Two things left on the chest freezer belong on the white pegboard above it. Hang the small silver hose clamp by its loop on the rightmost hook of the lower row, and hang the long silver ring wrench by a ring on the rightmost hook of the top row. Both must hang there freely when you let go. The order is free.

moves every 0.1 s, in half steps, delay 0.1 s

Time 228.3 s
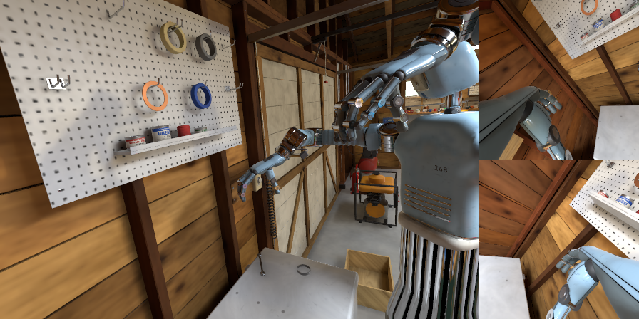C512 R510576443500600500402500480108t516523626i525655627m507655627r489656622l472656603e585540517 L562515356500600500598500520108t516477626i525345627m506345627r489344622l472344603e639510312

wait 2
Rr500488503l500497502
Rr499453501l502470515
Ri501500500r500421478l507429508
Rr501425450l509413473
Rr501457452l504440449
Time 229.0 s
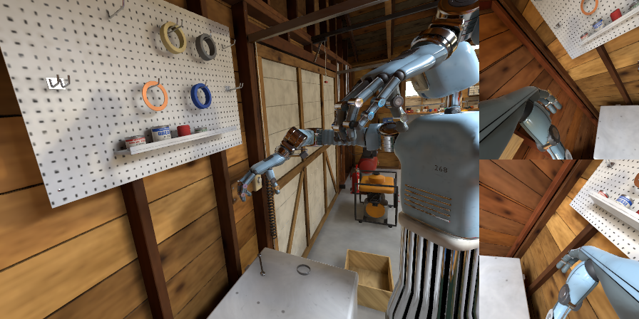C512 R510576443500600500402500480108t516523626i525655627m507655627r488607622l475622618e585540517 L562515356500600500598500520108t516477626i525345627m506345627r489344622l472344603e639510312

Rr501487476l502477457
Rr501497492l501497481
Rt500499500r501499497l502500497
Rt500500499l502500497
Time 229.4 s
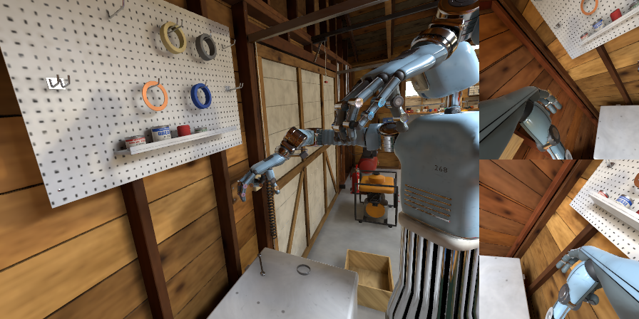C512 R510576443500600500402500480108t516523627i526655627m507655627r490564576l479561569e585540517 L562515356500600500598500520108t516477626i525345627m506345627r489344622l472344603e639510312

Rt500501500i500499500m500499500r500500497l501500495
R502512505500504500500t500507501i500488500m500488500
R507532515501512497500t500510502r500500499
R513552523502518495500t500510500i500488500m500488500
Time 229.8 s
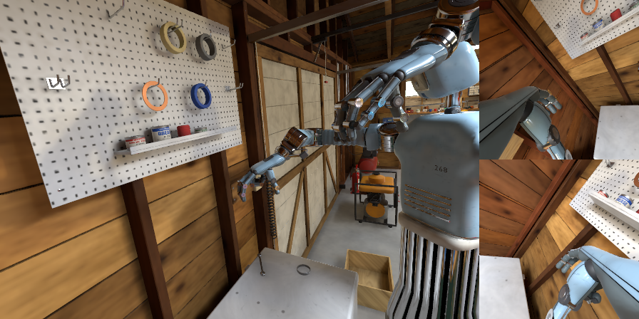C512 R510577444500600500402500481108t516525627i526652628m507652627r490563571l479561564e585541517 L562515356500600500598500520108t516477626i525345627m506345627r489344622l472344603e639510312

R515568528502522495500t500511499i500488500m500488500
R518580536502526495500t500510499i500488500m500488500
R522588538502530495500t500507500i500488500m500488500
R524592539502532495500i500488500m500488500
